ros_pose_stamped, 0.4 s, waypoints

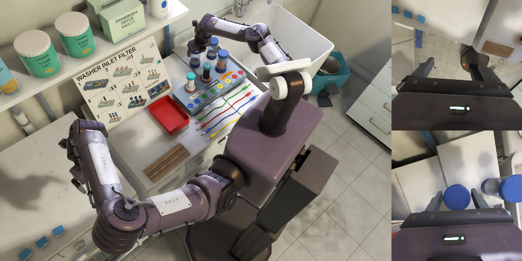R 671 -480 95, 32 -13 -94, -38 -93 0, 70. L 438 367 326, 0 0 -100, 0 -100 0, 110. Base. Camera -34 510 1320, 28 -43 -86, -79 -61 5
right_pose: {position: {x: 0.6715, y: -0.4799, z: 0.0945}, orientation: {x: 0.967, y: -0.188, z: 0.171, w: 0.034}}
right_gripper: {position: 0.0698}
left_pose: {position: {x: 0.4379, y: 0.3672, z: 0.3261}, orientation: {x: -1.000, y: 0.000, z: 0.001, w: 0.000}}
left_gripper: {position: 0.1100}
base: {forward: 0.0000, left: 0.0000, turn_left: 0.000}

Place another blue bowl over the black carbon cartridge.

right_pose: {position: {x: 0.6722, y: -0.4806, z: 0.0943}, orientation: {x: 0.967, y: -0.188, z: 0.171, w: 0.034}}
right_gripper: {position: 0.0397}
left_pose: {position: {x: 0.4381, y: 0.3672, z: 0.3260}, orientation: {x: -1.000, y: 0.000, z: 0.001, w: 0.000}}
base: {forward: -0.0001, left: 0.0000, turn_left: 0.000}
